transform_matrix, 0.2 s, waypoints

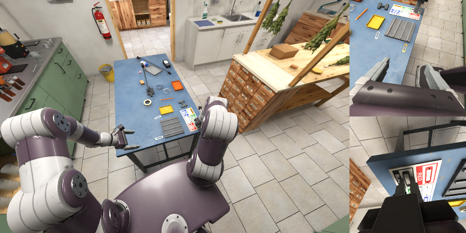R 401 -450 23, 30 -3 -95, 11 99 0, 16. L 405 42 183, 6 -68 -73, -100 0 -8, 94. Camera 8 -35 845, 53 -27 -80, -45 -89 0
right matrix: -0.947 0.110 0.301 0.401 0.105 0.994 -0.032 -0.450 -0.302 0.001 -0.953 0.023; gripper: 0.016
left matrix: -0.056 -0.996 0.064 0.405 -0.735 -0.002 -0.678 0.042 0.675 -0.085 -0.733 0.183; gripper: 0.094

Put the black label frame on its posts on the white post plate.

right matrix: -0.947 0.111 0.302 0.401 0.106 0.994 -0.034 -0.450 -0.304 0.000 -0.953 0.023; gripper: 0.013
left matrix: -0.057 -0.996 0.064 0.405 -0.735 -0.002 -0.678 0.042 0.676 -0.086 -0.732 0.183
